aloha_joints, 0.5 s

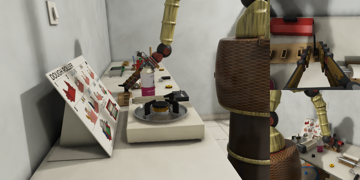R joints -7 22 70 76 152 39 8, 649 156 56, 66 38 -64, 49 -87 -1, 23. Torso joints 342. Base. Camera 58 1249 371, 43 -86 -27, -90 -43 -7
[-0.116, 0.381, 1.220, 1.330, 2.648, 0.684, 0.137, 0.17, 0.342, 0.000, 0.000, 0.000]

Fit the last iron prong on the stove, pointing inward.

[-0.116, 0.382, 1.218, 1.328, 2.648, 0.681, 0.137, 0.00, 0.342, 0.000, 0.000, 0.000]
